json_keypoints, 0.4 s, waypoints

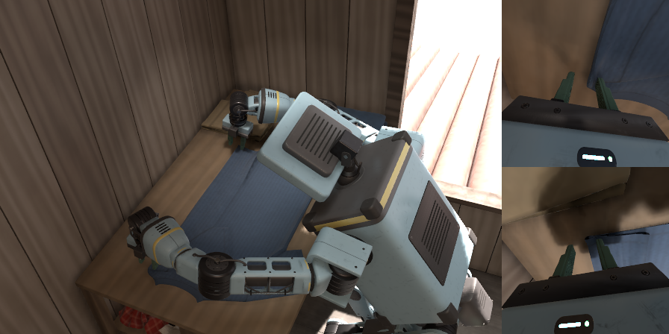R 705 -291 31, 16 -1 -99, -99 -1 -16, 40. L 698 339 33, 15 1 -99, -99 -1 -15, 40. Base. Camera -174 1122 1402, 37 -64 -67, -89 -44 -8
{"right": {"points": [685.7, -289.0, 149.6, 734.7, -290.4, 36.0, 675.1, -291.0, 26.3]}, "left": {"points": [680.3, 337.7, 151.1, 668.6, 338.7, 28.0, 728.3, 339.0, 37.1]}, "base": [0.0, 0.0, 0.000]}

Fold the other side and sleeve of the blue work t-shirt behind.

{"right": {"points": [676.3, -290.1, 185.2, 731.7, -291.0, 74.5, 672.7, -291.4, 61.5]}, "left": {"points": [670.0, 338.5, 186.9, 665.3, 339.6, 63.3, 724.3, 339.9, 75.8]}}
